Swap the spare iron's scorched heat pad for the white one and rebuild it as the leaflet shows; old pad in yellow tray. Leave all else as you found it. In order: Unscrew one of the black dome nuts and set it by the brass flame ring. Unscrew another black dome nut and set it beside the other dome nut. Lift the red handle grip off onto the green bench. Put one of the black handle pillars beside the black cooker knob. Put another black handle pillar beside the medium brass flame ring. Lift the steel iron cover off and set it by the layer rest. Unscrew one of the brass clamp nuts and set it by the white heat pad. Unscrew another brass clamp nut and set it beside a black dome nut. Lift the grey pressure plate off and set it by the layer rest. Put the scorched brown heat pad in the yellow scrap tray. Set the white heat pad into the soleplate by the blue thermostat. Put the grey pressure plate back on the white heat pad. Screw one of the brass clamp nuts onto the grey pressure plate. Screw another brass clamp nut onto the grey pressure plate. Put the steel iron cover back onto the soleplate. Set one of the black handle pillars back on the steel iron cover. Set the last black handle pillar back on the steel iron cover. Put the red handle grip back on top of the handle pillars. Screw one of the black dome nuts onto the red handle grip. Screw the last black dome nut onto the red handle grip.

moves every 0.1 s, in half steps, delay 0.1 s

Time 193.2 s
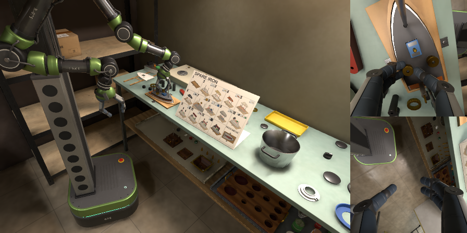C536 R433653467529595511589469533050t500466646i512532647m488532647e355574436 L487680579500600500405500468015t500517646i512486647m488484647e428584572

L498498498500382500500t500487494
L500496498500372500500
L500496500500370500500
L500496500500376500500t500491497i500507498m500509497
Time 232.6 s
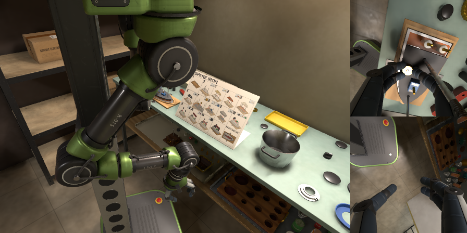C536 R517694379529595511589469533050t500466646i512532647m488532647e439614348 L477681571500600499544501590011t500515645i512487646m488486646e463638470

L500498498500532500500t500502500i500498500m500498500
L500498498500584502500t500503500i500497500m500497500
L500498498500618500500
L502500498500630500500
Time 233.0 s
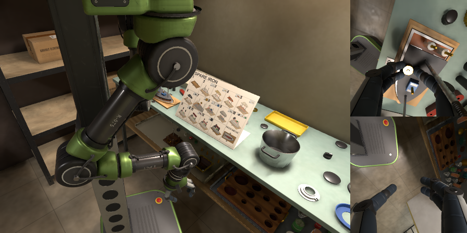C536 R517694378529595511589469533050t500466646i512532647m488532647e439614348 L477680570499600499562501579018t500519645i512484646m488484646e464639473

L502498498500632498500
L502498500500626498500t500496500i500504500m500503500
L500498500500588498500m500504500
L500500500t500496500i500505500
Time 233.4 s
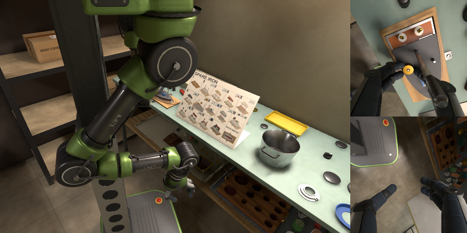C536 R517694379529595511589469533050t500466646i512532647m488532647e439614348 L477680570499600500599501513017t500518645i512484647m488484646e463638484

Lt500499500i500501500m500501500
L500500498500494500500t500493497i500506497m500504498
L500500500500456500500t500487494i500510495m500509496
L500500500500414500500t500483492i500514494m500512495
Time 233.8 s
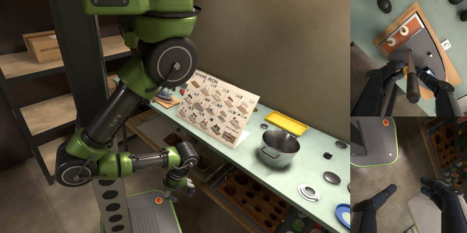C536 R517694379529595511589469533050t500466646i512532647m488532647e439614348 L477680570500600500600500505015t500517645i512485647m488485646e463638484

L500500500500382500500i500512495
L498498500502372500500t500485494i500511496
L498498500502368500500
L498498500502376500500t500489496i500508497m500508497
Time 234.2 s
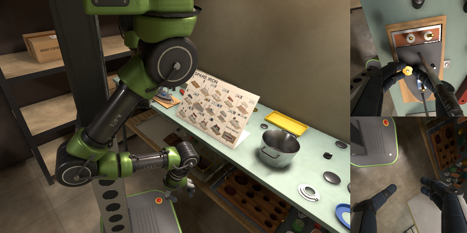C536 R517694379529595511589469533050t500466646i512532647m488532647e439614348 L477681570499600499575501566012t500515644i512487646m488487646e464639473

L498498500502412500500t500496499i500503499m500503499
L500498500504460500500t500501500i500499500m500499500
L500498498502528500500t500502500i500498500m500498500
L500500498500582500500i500498500
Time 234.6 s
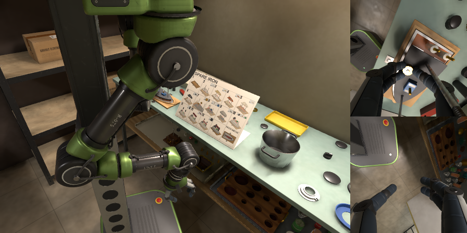C536 R517694379529595511589469533050t500466646i512532647m488532647e439614348 L477681570500600499537501593013t500516645i512486646m488486646e463638470

L502500498500618500500
L502500498500630498500t500499499
L502498498500634498500
L500498500500626498500t500502501i500499501m500502501
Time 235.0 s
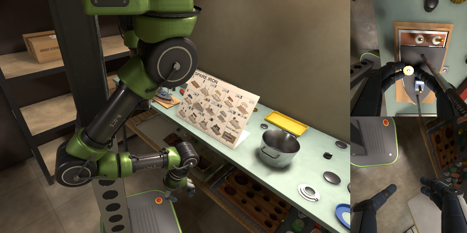C536 R517694379529595511589469533050t500466646i512532647m488532647e439614348 L477681570499600499587501549017t500519644i512484646m488485646e464639478

L500498500500588498500m500503501
hold
Lt500498499i500502499m500501499
L502498498500494500500t500492497i500507497m500506497
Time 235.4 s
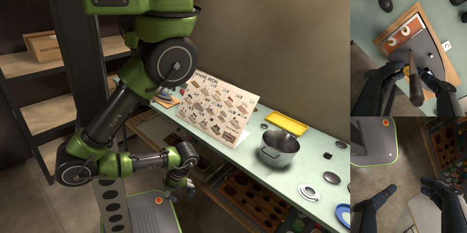C536 R517694379529595511589469533050t500466646i512532647m488532647e439614348 L477681570500600500600500502018t500520645i512483647m488486647e463638485

L502498500500456500500t500486495i500511496m500510496
L500498500500414502500t500493498i500506498m500506498
L500498502500382502500t500493498i500507498m500507498
L500498500502372500500t500492497i500507498m500508497
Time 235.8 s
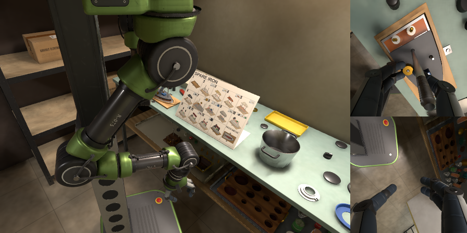C536 R517694379529595511589469533050t500466646i512532647m488532647e439614348 L477681570499600499594501533014t500517644i512485646m488487646e464639478

L498498500502370500500t500491497i500508498
L498498500504376500500
L500498502502414500500t500489496i500509497m500509497
L500498502504456500500t500487495i500510496m500510496
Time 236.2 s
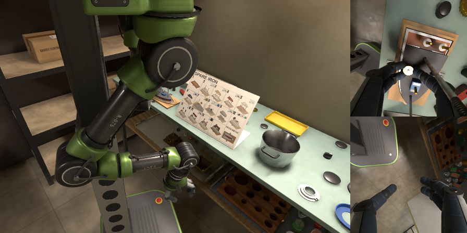C536 R517694378529595511589469533050t500466646i512532647m488532647e439614348 L477681570500600499546501589013t500517644i512486646m488487646e463638470

L500498502502486500500t500491497i500508497m500508497
Lt500491497
Lt500489496i500510496m500510496
Lt500487495i500511496m500512495
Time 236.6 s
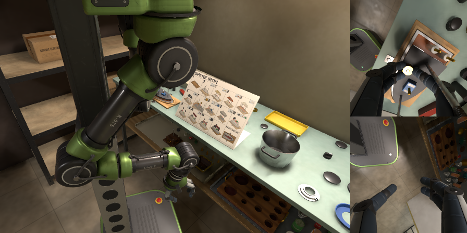C536 R517694378529595511589469533050t500466646i512532647m488532647e439614348 L477681570500600500535500594013t500516644i512486646m488487646e463638469

Lt500487494i500512495
hold
hold
Lt500494498i500506498m500506498
